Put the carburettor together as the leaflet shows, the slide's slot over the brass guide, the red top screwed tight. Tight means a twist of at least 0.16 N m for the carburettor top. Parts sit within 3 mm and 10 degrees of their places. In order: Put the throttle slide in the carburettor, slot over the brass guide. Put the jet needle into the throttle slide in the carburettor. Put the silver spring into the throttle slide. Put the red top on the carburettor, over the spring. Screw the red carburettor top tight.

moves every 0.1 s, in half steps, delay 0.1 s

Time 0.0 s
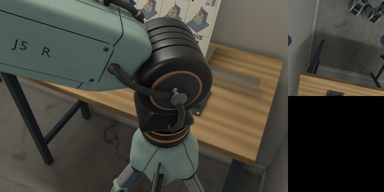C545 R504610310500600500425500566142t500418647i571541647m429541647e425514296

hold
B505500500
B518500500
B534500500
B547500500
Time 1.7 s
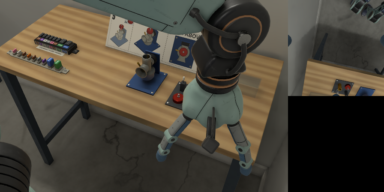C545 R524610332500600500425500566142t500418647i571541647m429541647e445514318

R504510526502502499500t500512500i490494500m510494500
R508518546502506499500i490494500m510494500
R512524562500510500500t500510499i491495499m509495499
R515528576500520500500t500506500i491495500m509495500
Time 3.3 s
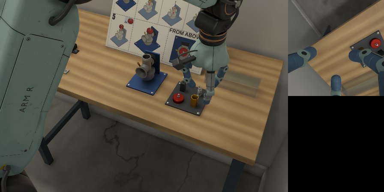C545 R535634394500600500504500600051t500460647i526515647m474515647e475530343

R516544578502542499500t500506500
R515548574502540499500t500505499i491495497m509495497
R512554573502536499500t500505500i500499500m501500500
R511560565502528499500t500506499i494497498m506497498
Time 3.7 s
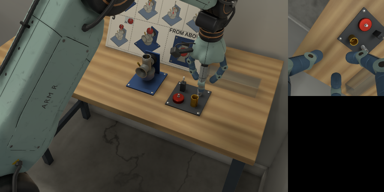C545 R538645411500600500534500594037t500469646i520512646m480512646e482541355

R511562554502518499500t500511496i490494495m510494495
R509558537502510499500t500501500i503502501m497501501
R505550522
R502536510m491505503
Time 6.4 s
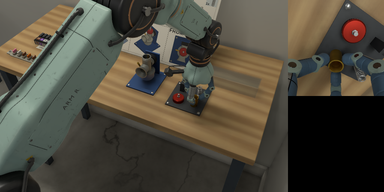C545 R535673422500600500543500590023t500480647i516510647m483510647e489559369

Rt500501500i499499500m502499500
Rt500504497i494496496m505497497
Rt500508495i489493493m511494494
R500500500t500512494i485491491m514492492
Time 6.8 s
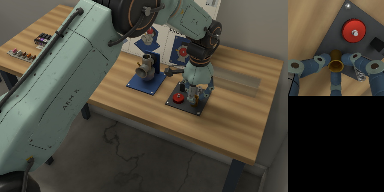C545 R535673422500600500543499590021t500482647i515509647m484509647e489559369

R500488500t500511495i486492492
R500474500i487492493
R498456501500496500500t500509496i489493494m511494494
R495438504500490500500t500507497i491495495m509495495
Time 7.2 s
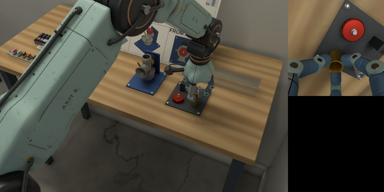C545 R535671422500600500543499590018t500483646i514508646m485509646e489558368

R487428510498468501500t500508497i490494495m510494495
R480426515498442501500t500509496i488493494m512493494
R476432520500426500500t500511495i487492493m513492493
R473444524500420500500
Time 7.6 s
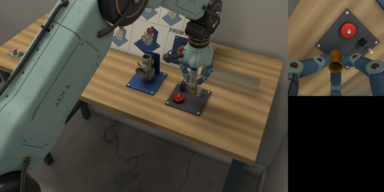C545 R533658423500600500526500597019t500482646i514508646m484509646e484551365

R466454527500420500500
R461458531500418500500m513493493
R458466534500418500500
R457472537499418498500
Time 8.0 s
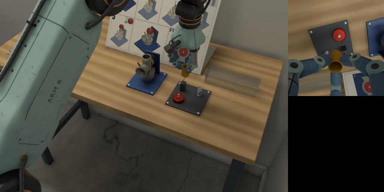C545 R526645430500600501460500591018t500483646i514508646m484509646e479546365

R455476538499418498500
R453482538498418501500
R452486541500418500500
R450490542500418500500
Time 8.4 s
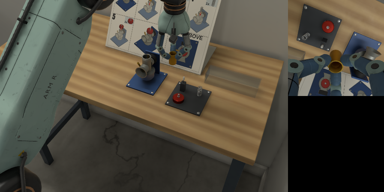C545 R516640438500600500414500551018t500483646i514508646m485509646e474546368

R446492543500418500500
R446498543500422500500
R447502545500440500500
R448506542500462500500
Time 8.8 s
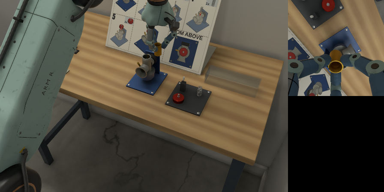C545 R504638447500600500400500492018t500483646i514508646m485509646e469547372

R461512531501480502500
R479516517
R494510507
hold
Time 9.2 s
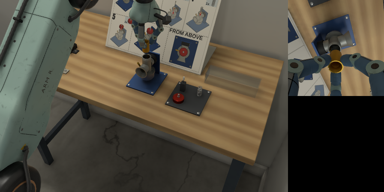C545 R496641454500600500403500474018t500483646i514508646m485509646e466551377

R500500500
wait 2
R502504499
R502508499
R502510499500502500500
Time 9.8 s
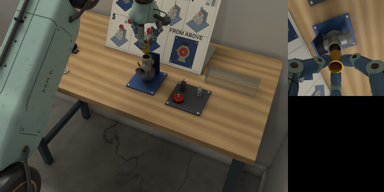C545 R496641454500600500403500474018t500483646i514508646m485509646e467551377

R504510499
R504510499499502498500
R502510499
R500510500500502500500
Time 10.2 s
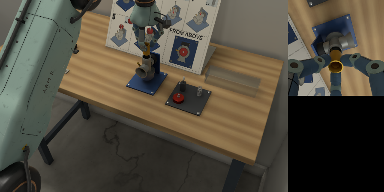C545 R497644454500600500403500475018t500483646i514508646m485509646e467552377

R500510500
R500510500
R500510500
R500510500
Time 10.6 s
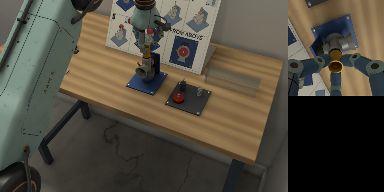C545 R497646454500600500403500476018t500483646i514508646m485509646e467553378

R500510500
R500510500
R500510500
R500512500
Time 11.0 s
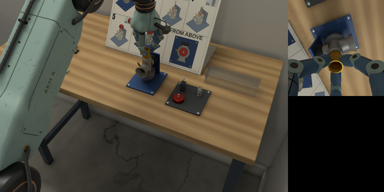C545 R497648454500600500403500476018t500483646i514508646m485509646e467554378

R500512500i488492493m512492493
R500510500
R500510500
R500510500
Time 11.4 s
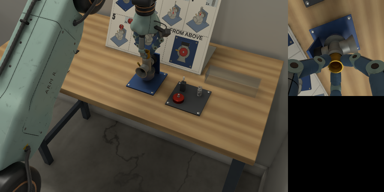C545 R497651454500600500403500476018t500483646i514508646m485508646e468555379

R500510500
hold
hold
hold
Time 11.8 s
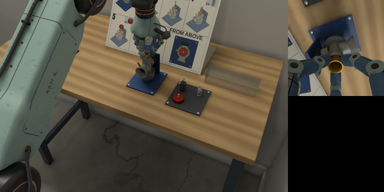C545 R496653454500600500403500476018t500483646i514508646m484508646e468555380

Rt500505498i494496497m506496497
Rt500501500i499500500m501500500
Rt500498500i502501500m498501500
Rt500496500i504502500m497502500
Rt500495499m496502499
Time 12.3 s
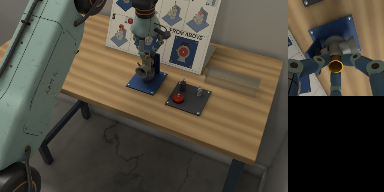C545 R497653454500600500403500476021t500481647i515509647m483509646e468555380

Ri504502500m497501500
Rt500498500i503502500m498501500
Rm499501501
Rt500499501i502501500
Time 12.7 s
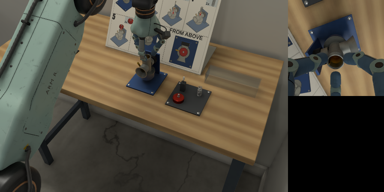C545 R497653454500600500403500476029t500477646i519511647m480511646e468555380

hold
R502494499
R504484499
R516480491
R538484482
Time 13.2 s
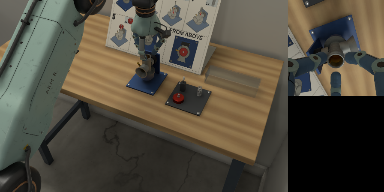C545 R497651454500600500403500476033t500476647i521512647m479512647e468555379

R560492472
R578498462
R587506459
R589514458
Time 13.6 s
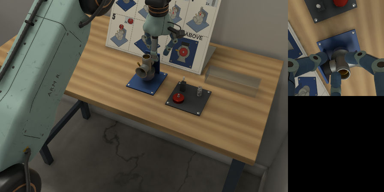C545 R509649448500600500403500476033t500476647i521512647m479512647e473554376

R578526464
R560538472
R536542483
R516536491
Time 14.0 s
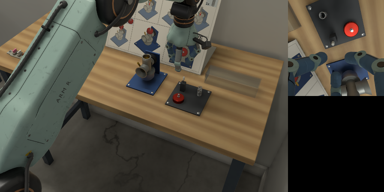C545 R525654441500600500403500476033t500476647i521512647m479512647e481558374

R504522499
R500510500
hold
hold
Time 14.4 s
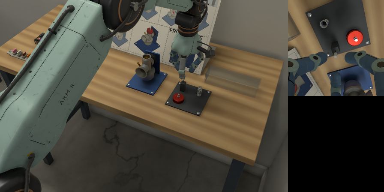C545 R527660439500600500403500476033t500476647i521512647m479512647e483560374

R500510500t500506500i496498500m505498500
R502520499
R502526499t500506500i496498500m505497500
R503526501t500505500i496497500m505497500
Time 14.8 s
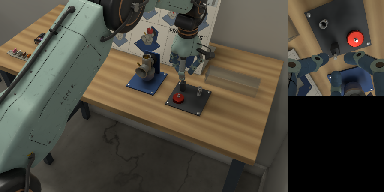C545 R528662439500600500403500476026t500480647i519511647m482511647e483561375

R502524499i496497500m503498500
R500516500t500504498i496498498m504498498
R500508500t500501500i498499500m501499500
hold
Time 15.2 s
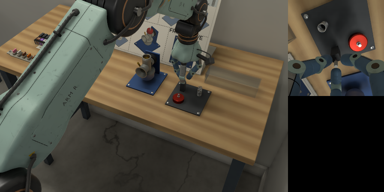C545 R528666439500600500403500476017t500484647i515508647m486508647e484564376

Rt500499501
hold
Rt500505500i496497500m505497500
hold
Rt500506500i495497500m505497500
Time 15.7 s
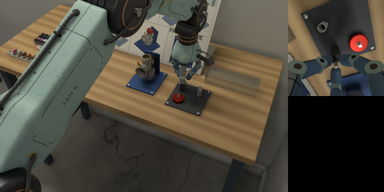C545 R528667439500600500403500476011t500487647i512507647m489506647e484564376

Rt500506500i495498500m505497500
Rt500506500i495498500m501499500
Rt500502499i498499499m502499499
Rt500504497i495497497m507496496
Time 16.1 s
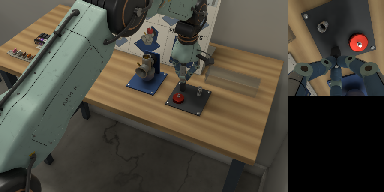C545 R528667439500600500403500476003t500492648i509505648m491505648e484564376

Rt500507495i491494494m512493493
R500498500i492495495m511494494
R500488500m510494494
R500472500
R500452500t500506497
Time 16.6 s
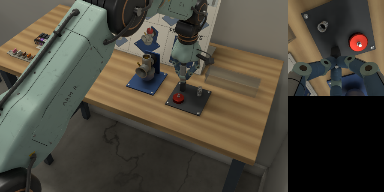C545 R528667439500600500403500476002t500492647i508504647m492505647e484563376

R498432501
R489414504
R474406510
R453414521
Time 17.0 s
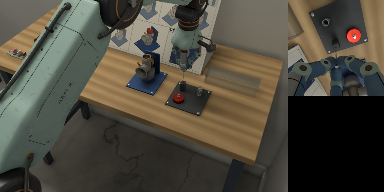C545 R527652440500600500403500476002t500492647i508504647m492505647e482557373

R432432534
R416454543
R409474543
R417492540
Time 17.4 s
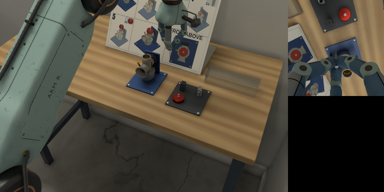C545 R513637446500600500403501476002t500492647i508504647m492505647e473550373

R430504535
R451514524
R473516513
R489512504
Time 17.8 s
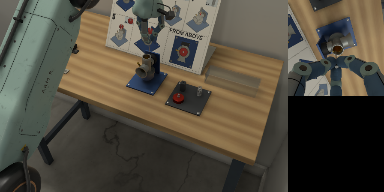C545 R498637454500600500403500476002t500492647i508504647m492505647e467550376

hold
hold
hold
R502512499
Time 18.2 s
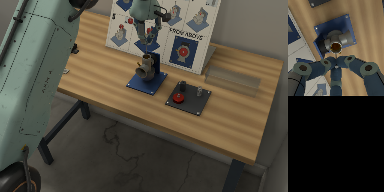C545 R497638454500600500403500476002t500492647i508504647m492505647e466551376

R500524500
R501534502
R501538502
R500538500
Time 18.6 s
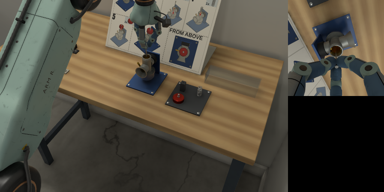C545 R497644454500600500403500476002t500492647i508504647m492505647e467552377

R499534498
R500526500
R500520500
R500516500
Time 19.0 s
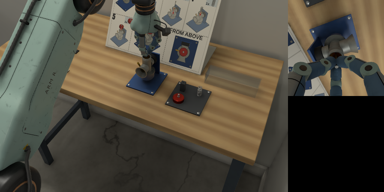C545 R497650454500600500403500476002t500492647i508504647m492505647e468554379

R500514500
R500508500
hold
Ri491496495m509494495
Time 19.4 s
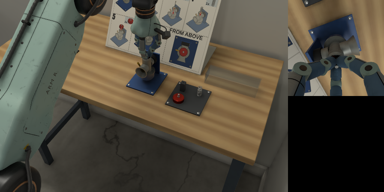C545 R497653454500600500403500476002t500492647i508504647m492505647e468556380

hold
Rt500504498i493497496m507495496
Rt500501499i498499499m503499499
Rt500499500i501500500m499501500
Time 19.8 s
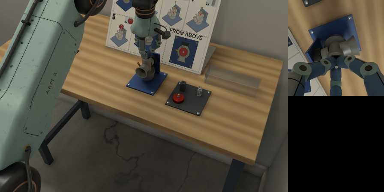C545 R497653454500600500403500476002t500492647i508505647m492504647e468556380

Rt500497500i503501500m497502500
Rt500495500i504503500m496503500
Rt500487499i511507499m490506499
Rt500486500i512507500m489507499
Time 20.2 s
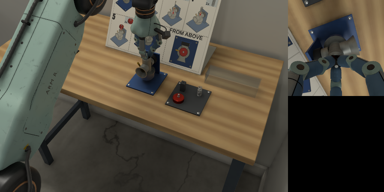C545 R496653454500600500403500476008t500489646i511506646m490506647e468555380

Rt500487500i511507500m489507499
Rt500497500i503502500m493504500
Rt500502500i498499500m500500501
Rt500504501m503498501
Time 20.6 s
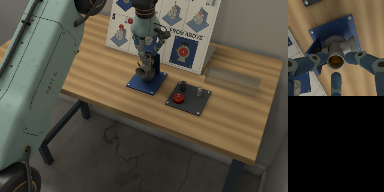C545 R497653454500600500403500476033t500476646i521512646m479513646e468556380

hold
hold
hold
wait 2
R502496499
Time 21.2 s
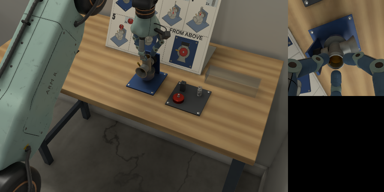C545 R497653454500600500403500476026t500479647i518511646m482511647e468555380

R502488499
R506482498
R523484488
R546488479
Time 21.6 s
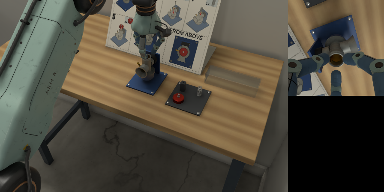C545 R498650454500600500403500476026t500480647i518511646m482511647e468555379

R565494469
R580498463
R587502459
R585506459
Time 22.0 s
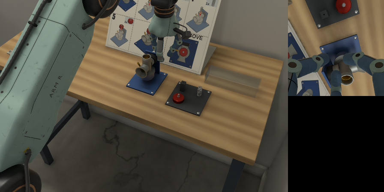C545 R513649447500600500403500476026t500480647i518511646m482511647e474554376

R585514459
R585520459
R581530461
R573542466
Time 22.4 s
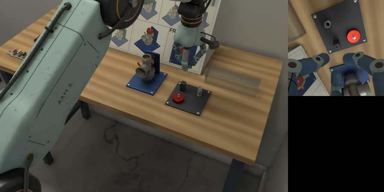C545 R531652438500600500403500476026t500480647i518511646m482511647e483558373

R553550476
R533552485
R514544492
R504530499
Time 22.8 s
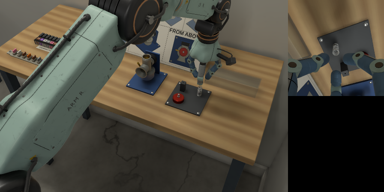C545 R542663433500600500403500476026t500480647i518511646m482511647e490565372

R500514500
hold
hold
R500500500
R500502500
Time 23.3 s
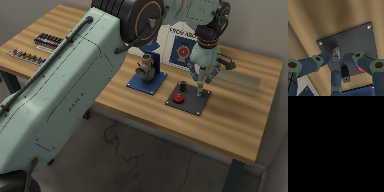C545 R542666433500600500403500476026t500480647i518511646m482511647e491567373

R500512500
R498520501
R498526501
R498526501
